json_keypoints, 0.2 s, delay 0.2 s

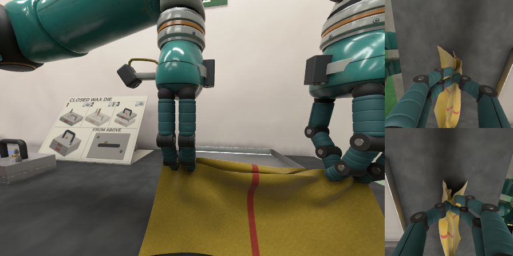R 381 -144 115, 1 1 -100, -100 -5 -1, 0, tips 0 -2 144, 12 17 144, -12 10 148. L 366 56 114, 1 0 -100, 100 4 1, 0, tips 0 15 144, 12 1 145, -12 2 146. Base. Camera 195 14 179, 98 16 -10, 16 -99 0
{"right": {"points": [379.8, -145.8, 235.1, 391.4, -143.5, 115.2, 371.5, -144.5, 114.9], "thumb": [0.0, -2.2, 144.1], "index": [11.5, 17.2, 144.1], "middle": [-11.5, 9.8, 147.8]}, "left": {"points": [364.3, 55.4, 234.2, 375.7, 56.2, 114.4, 355.7, 55.3, 114.1], "thumb": [0.0, 15.2, 144.3], "index": [11.5, 0.7, 144.9], "middle": [-11.5, 2.3, 145.8]}, "base": [0.0, 0.0, 0.000]}

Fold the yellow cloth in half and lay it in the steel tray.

{"right": {"points": [416.1, -145.6, 290.7, 438.4, -143.6, 172.3, 418.5, -144.6, 170.3], "thumb": [0.0, 8.7, 138.2], "index": [11.5, 15.8, 143.3], "middle": [-11.5, -4.6, 141.6]}, "left": {"points": [401.8, 54.7, 289.3, 424.1, 56.1, 170.9, 403.7, 55.3, 168.8], "thumb": [0.0, 4.7, 140.2], "index": [11.5, 6.6, 142.1], "middle": [-11.5, 11.0, 141.5]}, "base": [0.0, 0.2, 0.000]}
